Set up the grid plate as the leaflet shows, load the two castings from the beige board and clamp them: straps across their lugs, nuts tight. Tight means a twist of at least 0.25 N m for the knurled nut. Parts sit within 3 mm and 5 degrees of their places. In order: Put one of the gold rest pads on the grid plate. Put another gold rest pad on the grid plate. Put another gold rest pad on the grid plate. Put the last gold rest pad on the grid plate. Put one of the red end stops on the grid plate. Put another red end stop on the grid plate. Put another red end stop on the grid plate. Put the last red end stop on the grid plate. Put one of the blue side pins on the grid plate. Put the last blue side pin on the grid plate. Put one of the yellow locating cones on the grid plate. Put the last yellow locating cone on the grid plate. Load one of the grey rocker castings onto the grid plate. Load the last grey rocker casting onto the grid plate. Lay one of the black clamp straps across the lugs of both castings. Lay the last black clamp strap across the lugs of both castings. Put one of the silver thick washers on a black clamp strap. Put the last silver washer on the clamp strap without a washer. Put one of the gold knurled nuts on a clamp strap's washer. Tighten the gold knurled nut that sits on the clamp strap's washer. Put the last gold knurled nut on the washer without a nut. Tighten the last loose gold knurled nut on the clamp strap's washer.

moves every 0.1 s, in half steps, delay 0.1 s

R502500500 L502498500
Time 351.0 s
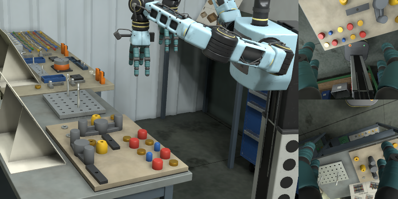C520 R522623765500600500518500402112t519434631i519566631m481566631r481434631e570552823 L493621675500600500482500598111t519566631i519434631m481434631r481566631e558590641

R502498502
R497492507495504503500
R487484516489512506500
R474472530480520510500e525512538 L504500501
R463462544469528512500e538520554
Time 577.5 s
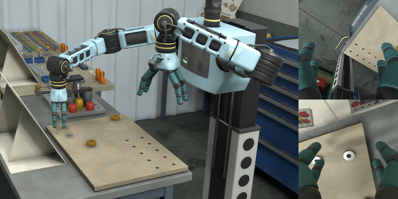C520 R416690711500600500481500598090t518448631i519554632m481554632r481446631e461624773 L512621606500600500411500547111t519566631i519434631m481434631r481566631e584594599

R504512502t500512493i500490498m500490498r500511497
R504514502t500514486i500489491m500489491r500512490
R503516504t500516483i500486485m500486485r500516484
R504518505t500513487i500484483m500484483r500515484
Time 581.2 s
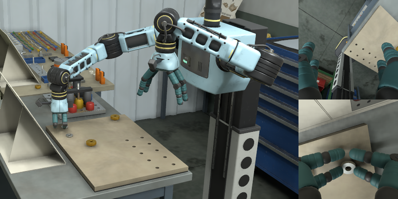C520 R417700712501600500480500598005t518488607i519509606m481516609r481484609e462628771 L512621606500600500411500547111t519566631i519434631m481434631r481566631e584594599

R500438516
R497422539
R493412567
R489416596
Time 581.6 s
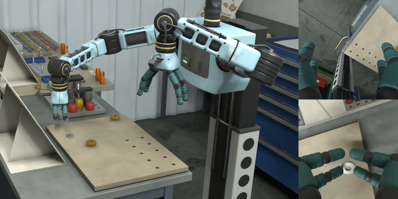C520 R416691715500600500480500598005t518488607i519509606m481516609r481484609e461625775 L512621606500600500411500547111t519566631i519434631m481434631r481566631e584594599

R486428622
R483444639
R484456646
R482466650
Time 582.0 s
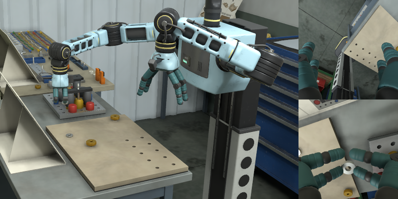C520 R414679736500600499480501598005t518488607i519509606m481516609r481484609e464619794 L512621606500600500411500547111t519566631i519434631m481434631r481566631e584594599

R481472651
R481476651
R482476654
R483476652
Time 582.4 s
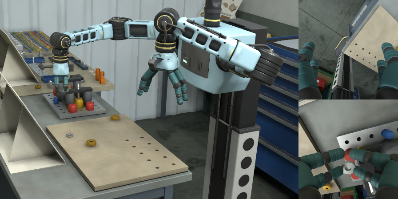C520 R411675759500600499480501598005t518488607i519509606m481516609r481484609e470616807 L512621606500600500411500547111t519566631i519434631m481434631r481566631e584594599

R483476652
R483476652
R482478650
R485480640
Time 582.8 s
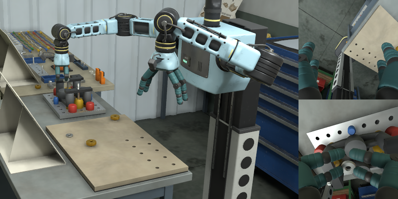C520 R408672782500600499480501598005t518488607i519509606m481516609r481484609e477613816 L512621606500600500411500547111t519566631i519434631m481434631r481566631e583594599

R486482627502502501500
R490492597
R493500567
R498504538
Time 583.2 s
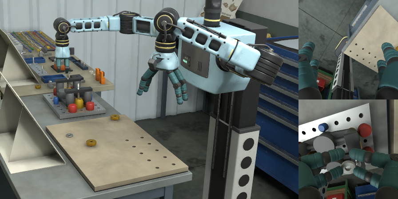C520 R406670799500600499480501598005t518488607i519509606m481516609r481484609e480612819 L512621606500600500411500547111t519566631i519434631m481434631r481566631e583594599

hold
hold
hold
hold
hold
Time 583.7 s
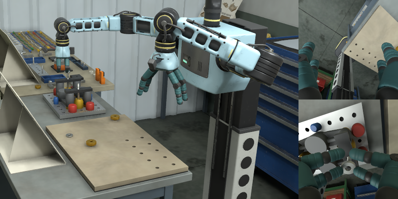C520 R405671802500600500481500598005t518488607i519509606m481516609r481484609e480612819 L512621606500600500411500547111t519566631i519434631m481434631r481566631e583594599

hold
R504498497
hold
R504498497
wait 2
R504500500
R505500503
R507502504
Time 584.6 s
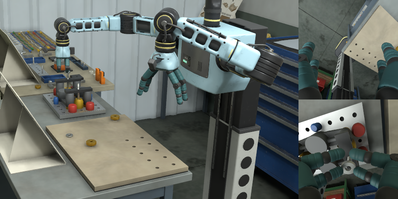C520 R406671801500600500480500598005t518488607i519509606m481516609r481484609e480612820 L512621606500600500411500547111t519566631i519434631m481434631r481566631e583594599

R507506504
R505518503
R504530502
R504536502
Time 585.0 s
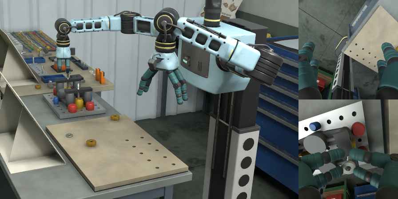C520 R406672802500600500481500598005t518488607i519509606m481516609r481484609e481613820 L512621606500600500411500547111t519566631i519434631m481434631r481566631e583594599

R503536499
R503524499
hold
hold
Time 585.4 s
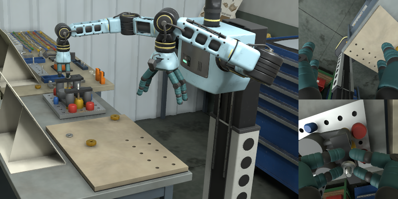C520 R406678802500600500481500598005t518488607i519509606m481516609r481484609e480614820 L512621606500600500411500547111t519566631i519434631m481434631r481566631e583594599

R503500499
hold
hold
R503498499500498500500t500499500i500501500m500495497r500505496
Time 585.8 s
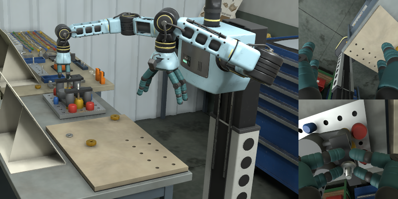C520 R406678802500600500480500598005t518488607i519509606m481516609r481484609e480614820 L512621606500600500411500547111t519566631i519434631m481434631r481566631e583594599

Rt500494502i500507502m500500499r500499499
Rt500488503i500514504m500507501r500493501
Rt500488503i500515504m500509502r500490502
Rm500509502
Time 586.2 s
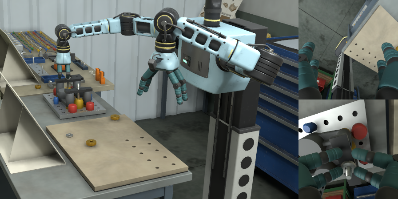C520 R406678802500600500480500598022t518479609i519518608m481519609r481481609e480614820 L512621606500600500411500547111t519566631i519434631m481434631r481566631e583594599

R503496499m500505501
R503480499r500498500
R503460495500502500500
R507442470
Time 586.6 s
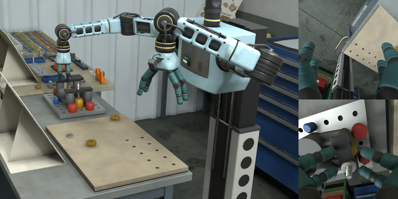C520 R406677802500600500480500598035t518474610i519525610m481526610r481474610e480613820 L512621606500600500411500547111t519566631i519434631m481434631r481566631e583594599

R513436439
R520448404
R524468376e477492479
R526490360e472498469
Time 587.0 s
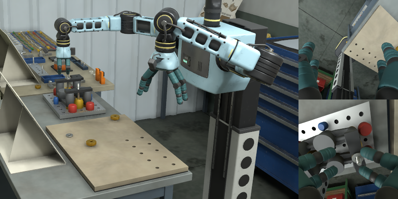C520 R408669792500600500480500598035t518474610i519526610m481526610r481474610e479612819 L512621606500600500411500547111t519566631i519434631m481434631r481566631e583594599

R528506353e464506458
R529518352
R530524353
R529526352
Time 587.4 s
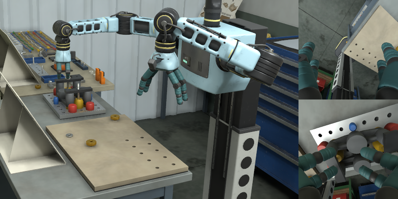C520 R411670770500600501480499598035t518474610i519526610m481526610r481474610e473614812 L512621606500600500411500547111t519566631i519434631m481434631r481566631e583594599

R529526352
R529526352
R529526352
R528526353
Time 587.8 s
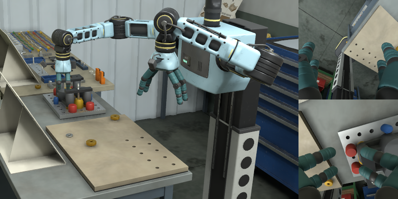C520 R415674747501600501481500598035t518474610i519526610m481526610r481474610e467617800 L512621606500600500411500547111t519566631i519434631m481434631r481566631e583594599

R529526354
R529526354e472514393
R530526353
R528526353
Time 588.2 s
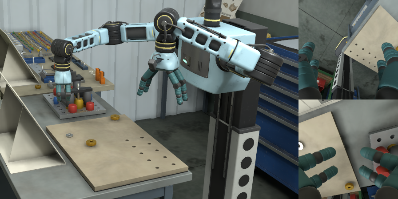C520 R419678724501600501481500598035t518474610i519526610m481526610r481474610e462619784 L512621606500600500411500547111t519566631i519434631m481434631r481566631e584594599

R527530355
R525532366
R524536381
R518538412
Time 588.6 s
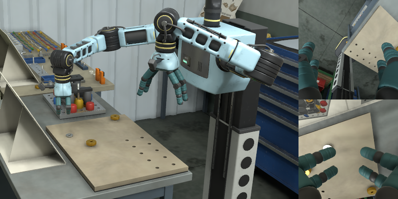C520 R422683701501600501481500598035t518474610i519526610m481526610r481474610e461622765 L512621606500600500411500547111t519566631i519434631m481434631r481566631e584594599

R513538443
R507528474
hold
hold
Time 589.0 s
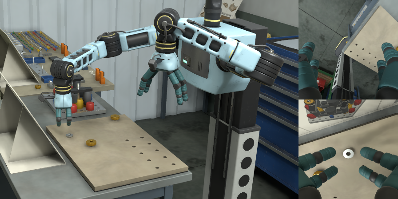C520 R424688692501600501480500598035t518474610i519526610m481526610r481474610e462624757 L512621606500600500411500547111t519566631i519434631m481434631r481566631e584594599

hold
hold
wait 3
R500500504
hold
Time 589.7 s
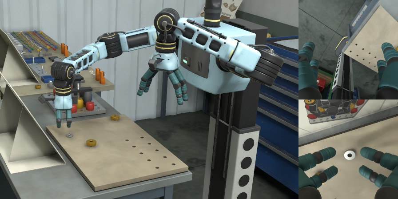C520 R424689692500600500480500598035t518474610i519526610m481526610r481474610e462624758 L512621606500600500411500547111t519566631i519434631m481434631r481566631e584594599

hold
hold
R503512506
R506526510
R506546510
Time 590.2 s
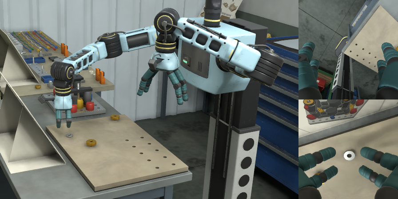C520 R424690692501600500480500598035t518474610i519526610m481526610r481474610e463625758 L512621606500600500411500547111t519566631i519434631m481434631r481566631e584594599

R505556507
R502554505
R503546504
R503528504
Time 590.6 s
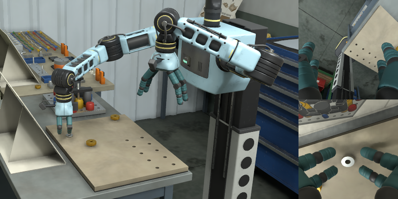C520 R424698693501600500481500598035t518474610i519526610m481526610r481474610e464628757 L512621606500600500411500547111t519566631i519434631m481434631r481566631e584594599

hold
R501506503
hold
R502500501
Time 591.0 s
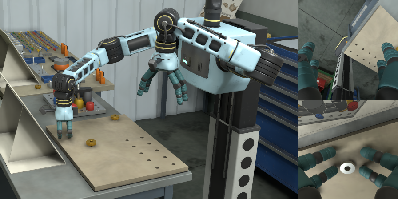C520 R424701693501600500480500598035t518474610i519526610m481526610r481474610e464629757 L512621606500600500411500547111t519566631i519434631m481434631r481566631e584594599

hold
hold
hold
Rt500511499i500489499m500489499r500511499
hold
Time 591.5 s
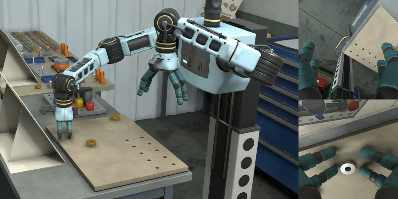C520 R424701693500600500480500598031t518477610i519524610m481524610r481476610e464629757 L512621606500600500411500547111t519566631i519434631m481434631r481566631e584594599

Rt500506499i500494499m500494499r500507499
Rt500505499i500494499r500500499
Rt500501499i500498499m500497498r500503498
Rt500502498i500497497m500495497r500505497
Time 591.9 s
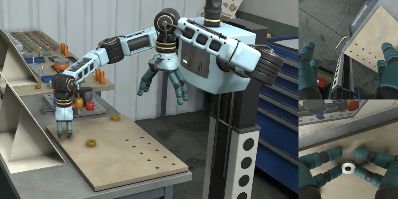C520 R424701693501600500480500598013t518485609i519515609m481517609r481483609e464629757 L512621606500600500411500547111t519566631i519434631m481434631r481566631e584594599

Ri500498498
Rt500502499i500497498m500495498r500505498
Ri500497499r500506498
Rt500502499i500497499m500494497r500507497
Rt500502499m500493496
Ri500498499
Ri500499499
hold
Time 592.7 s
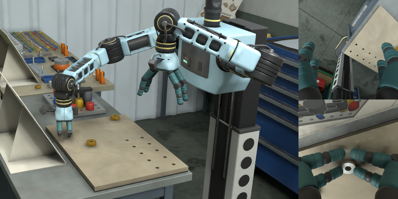C520 R424701693501600500480500598005t518489606i519510606m481516608r481483609e464629757 L512621606500600500411500547111t519566631i519434631m481434631r481566631e584594599

R501494503
R501484503
R500472512r500507496
R501462528
R500456550
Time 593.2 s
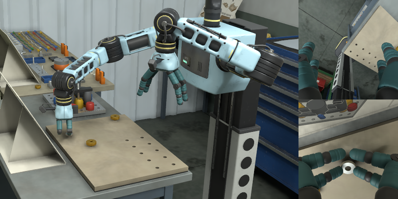C520 R424698694500600500480500598005t518489606i519510605m481516608r481483609e463628759 L512621606500600500411500547111t519566631i519434631m481434631r481566631e584594599

R498450579
R496446603
R496444621
R497444631
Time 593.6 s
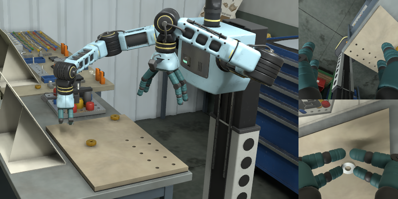C520 R424690707500600500480500598005t518489606i519510605m481516608r481483609e461624774 L512621606500600500411500547111t519566631i519434631m481434631r481566631e584594599

R497444635
R498444638
R498446638
R495446639
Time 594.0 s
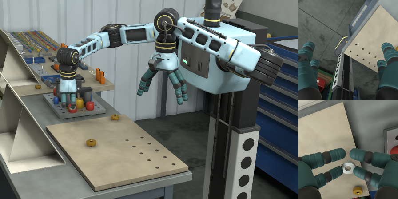C520 R423681728500600499480500598005t518489606i519510605m481516608r481483609e464620793 L512621606500600500411500547111t519566631i519434631m481434631r481566631e584594599

R495448639
R497448640
R497450640
R498456633
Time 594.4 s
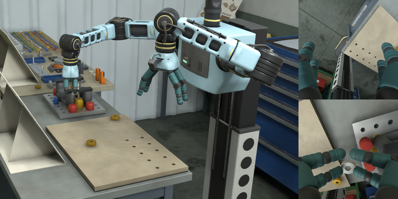C520 R423673749500600499480501598005t518489606i519510605m481516608r481483609e471616809 L512621606500600500411500547111t519566631i519434631m481434631r481566631e584594599

R497462623
R497478601
R499498572
R501510544
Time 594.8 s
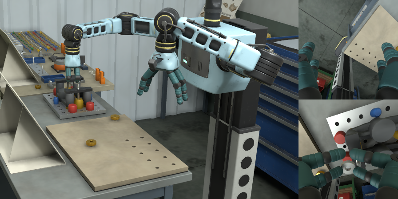C520 R422669766500600499480501598005t518489606i519510605m481516608r481483609e478613818 L512621606500600500411500547111t519566631i519434631m481434631r481566631e583594599

hold
hold
hold
hold
